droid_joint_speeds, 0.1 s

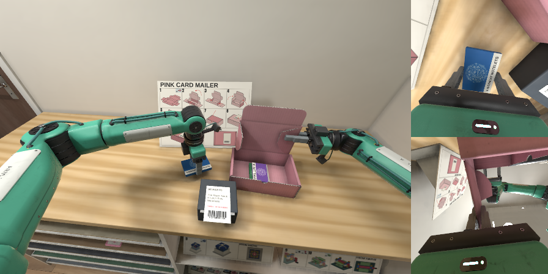R joints 51 59 -55 86 -20 63 -94, 623 -260 168, 10 99 -2, -99 10 -6, 8. L joints 81 27 -87 99 82 -90 5, 573 73 50, 0 0 -100, -91 -41 0, 72. Torso joints 614. Base. Camera 138 5 555, 77 5 -64, 7 -100 0

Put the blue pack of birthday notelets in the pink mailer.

[0.01, 0.00, 0.00, 0.01, 0.00, 0.00, 0.01, 1.00, 0.27, -0.08, 0.07, 0.06, 0.27, -0.16, 0.85, 0.44, -0.005, 0.000, 0.000, 0.00]
